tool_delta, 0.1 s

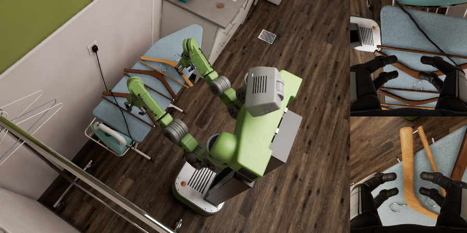R 193 1319 1047, 0 100 0, -85 0 -53, 44, tips 18 -30 131, 18 30 131, -18 30 131, -18 -30 131. L -103 1259 693, -1 100 0, -91 -1 42, 43, tips 18 30 131, 18 -29 131, -18 -29 131, -18 30 131. Camera 2257, 9 88 46, 100 -10 0

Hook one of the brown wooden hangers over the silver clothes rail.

R500500499500500500499t500500501i500500500m500500500r500500500 L489490511501499482501t500499500i500500500m500500500r500500500
